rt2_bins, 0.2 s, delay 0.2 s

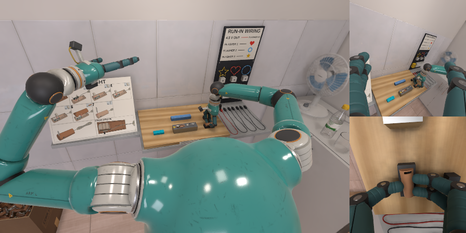R 540 -240 32, 0 1 -100, 100 1 0, 13, tips 0 -15 130, 12 15 131, -12 15 131. L 389 220 487, 76 -65 -7, -61 -74 29, 126, tips 0 75 145, 12 -74 147, -12 -74 147. Base. Camera -226 194 731, 76 -22 -61, -24 -97 5

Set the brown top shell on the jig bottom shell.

0 128 128 128 128 128 128 255 128 129 127 128 127 127 128 127 128 128 128 128 128 128 128 0 128 128 128 128 128 128 128 128 128 128 128 128
